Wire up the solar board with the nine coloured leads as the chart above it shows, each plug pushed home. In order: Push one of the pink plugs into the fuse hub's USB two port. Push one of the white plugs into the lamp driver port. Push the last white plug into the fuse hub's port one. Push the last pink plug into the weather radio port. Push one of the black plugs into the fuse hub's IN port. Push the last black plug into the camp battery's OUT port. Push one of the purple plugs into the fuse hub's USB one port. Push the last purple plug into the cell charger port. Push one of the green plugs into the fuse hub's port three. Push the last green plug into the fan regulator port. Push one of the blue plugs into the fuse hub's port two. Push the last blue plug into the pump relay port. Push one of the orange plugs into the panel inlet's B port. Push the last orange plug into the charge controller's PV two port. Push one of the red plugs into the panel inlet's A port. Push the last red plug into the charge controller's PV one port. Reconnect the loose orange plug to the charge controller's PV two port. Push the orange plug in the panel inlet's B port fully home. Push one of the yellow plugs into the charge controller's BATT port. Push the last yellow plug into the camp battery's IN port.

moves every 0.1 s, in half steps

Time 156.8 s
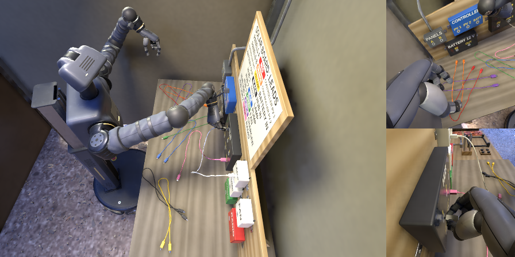C555 R555729413560579484474500404000t510542621i516561625m507546563r490543556l478542551e494669383 L453686507502597474400500495024t515480625i516426626m506456574r490459566l479461560e387701551

hold
hold
hold
R516508506502506499500
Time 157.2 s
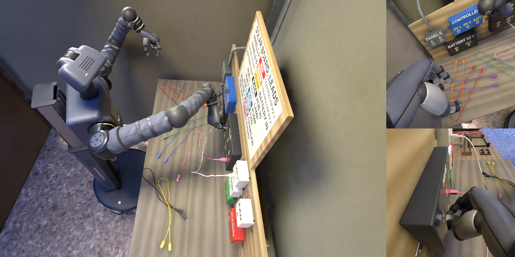C555 R555729413560579484474500404000t510542621i516562625m507546563r490543556l478542551e494670383 L452686507502597474400500495024t515480625i516426626m506456574r490459566l479461560e387701551

R516508506502514499500
R516508506
R515506505
R515506505
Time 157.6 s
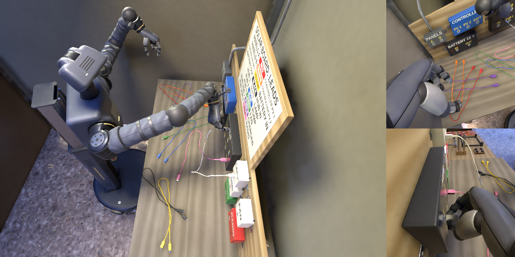C555 R556729414559578480467500406000t509543621i516562625m507546563r490543556l478542551e494672386 L453686507501597474400500495024t515480625i516426626m506456574r490459566l479461560e387701551

R514508507
R512510507500500500500
R510512505
R511512502
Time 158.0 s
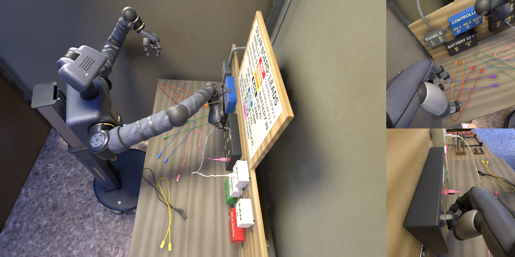C555 R556729414559578479466500406000t510543620i516562625m507546563r490543556l478542551e494672387 L453686507502597474400500495024t515480625i516426626m506456574r490459566l479461560e387700551

R513510501
R514508503
R515508505
hold
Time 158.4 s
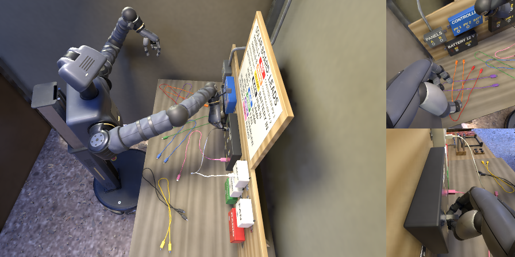C555 R556729413559578479466500406000t509543620i516562626m507546563r490543556l478542551e494672387 L452686507502597474400500495024t515480625i516426626m506456574r490459566l479461560e387701551

hold
R509508503
R506506501
R502506499
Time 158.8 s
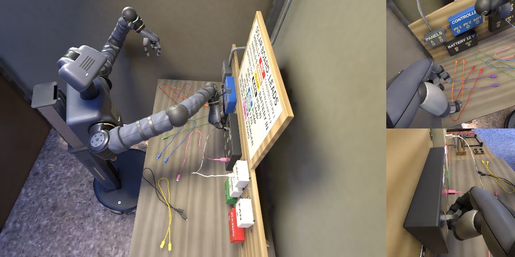C555 R556729413559578479466500406000t509543620i516562625m507546563r490543556l478542551e494672386 L453686507501597474400500495024t515480625i516426626m506456574r490459566l479461560e387701551

R499506498
R499506498
hold
hold
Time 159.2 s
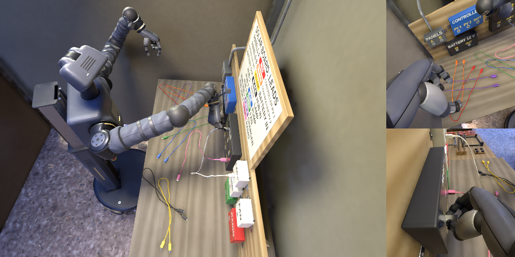C555 R556729413559578480467500406000t510542621i517561625m507546563r490543556l478542551e494671385 L453686508501597474400500495024t515480625i516426626m506456574r490459566l479461560e387701551

R502500499500500500500
hold
hold
R500502500
R500500500
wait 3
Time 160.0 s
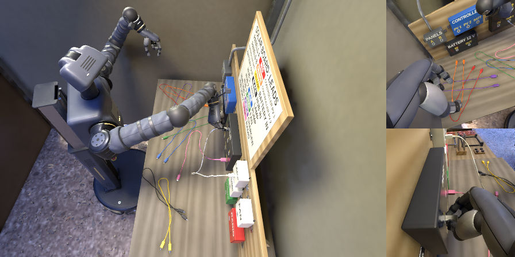C555 R556729413559578480467500406000t510542621i517560625m507546563r490543556l478542551e494671385 L453686508501597474400500495024t515480625i516426626m506456574r490459566l479461560e387701551

Rt507518493i503476490
Rt502505498i501493498
Rt500499500i499501500
Rt499498500i497502500
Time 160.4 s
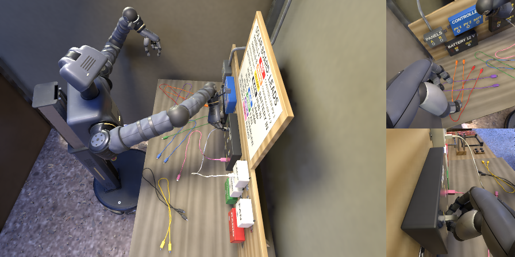C555 R556729413559578480467500406000t509540621i517562626m507546563r490543556l478542551e494671385 L453686508501597474400500495024t515480625i516426626m506456574r490459566l479461560e387701551

R502500499t500497500i499503500
Rt501495500i500504499
Rt503482502i499513499m500499505r500500503l500500503
Rt504484503i499509500m500499506r500498506l500499504
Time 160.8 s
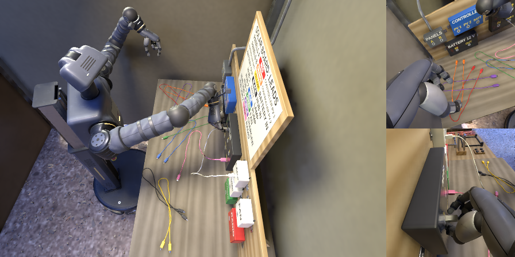C555 R555729413559578479467500406012t509532622i516572625m507545566r490543558l478542553e494671385 L453686508501597474400500495024t515480625i516426626m506456574r490459566l479461560e387701551

Rt506484503m500500506r500496505l501497506
Rt508486502i499500500m499500506r500498505l500498503
Rt509485502i499500500m499499505r499501503l500500502
Rt510485502r500501503l500500502
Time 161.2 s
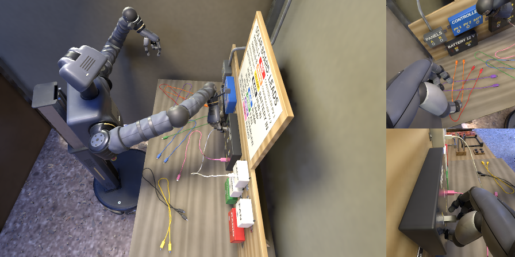C555 R555729413559578479467500406018t510525622i515574625m506544573r490541564l478540557e494671385 L453686508501597474400500495024t515480625i516426626m506456574r490459566l479461560e387701551

Rt512484503r500500502
Rt513484503m500500501
R506498501t514484502r500499501
R497482502502500499500t514484502l501500501
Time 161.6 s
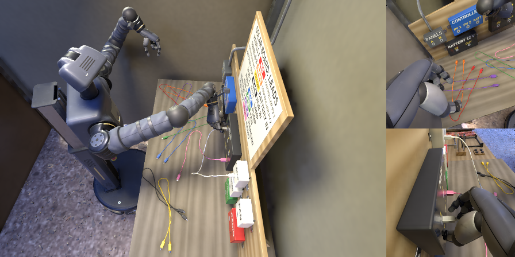C555 R554728413559579480468500405023t512520624i515574625m506543574r490540566l478540559e494670384 L453686507501597474400500495024t515480625i516426626m506456574r490459566l479461560e387701551

R478464503503500501500t515485501
R445448500502502503500l501499501
R416444495504504507500t509495500
R395462485504512509500t495507500
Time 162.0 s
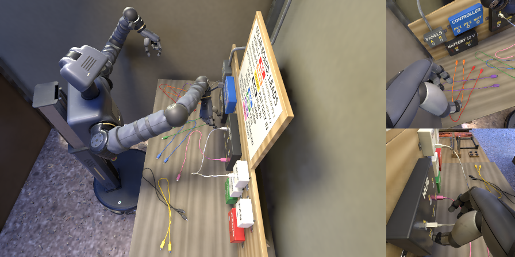C555 R540718413556581481467501406036t526508625i515574625m506543574r490540566l479539560e492661379 L453686508501597474400500495024t515480625i516426626m506456574r490459566l479461560e387701551

R390490471505522511500t491511500e493468459
R403528453505532511500t491510499e498480463
R417556442504540509500e498488468
R425568439504542509500e498490475
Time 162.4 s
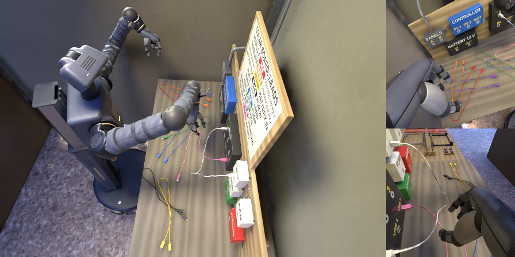C555 R520726402545585472445501416025t516519624i515574625m506543574r490540566l479539560e491656371 L453686508501597474400500495024t515480625i516426626m506456574r490459566l479461560e386700551

R431564442504538509500t499501500e502498470
R446548454504530507500e506506470
R463534469503522505500
R483516485
